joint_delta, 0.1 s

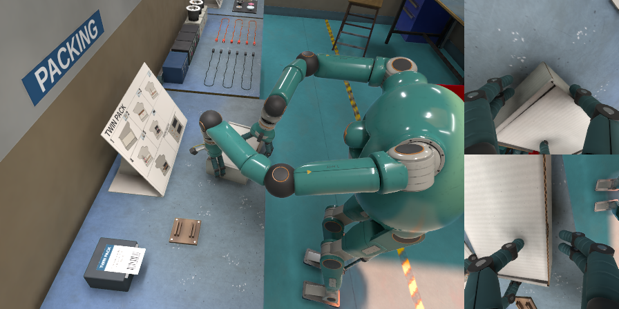R joints 100 27 -75 91 73 -85 -93, 493 50 79, 22 1 -98, -98 4 -22, 55, tips 0 -37 145, 12 35 146, -12 35 147. L joints 85 37 -50 60 -103 90 -15, 620 134 57, 0 -18 -98, 64 -76 14, 90, tips 0 54 146, 12 -52 147, -12 -52 147. Torso joints 444. Base. Camera 355 892 901, 18 -69 -70, -95 -30 5

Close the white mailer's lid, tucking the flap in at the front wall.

R503500506494517494491495t500506500i500500500m500501500 L507507503493505506489501t500500500i500500500m500500500 B500500500
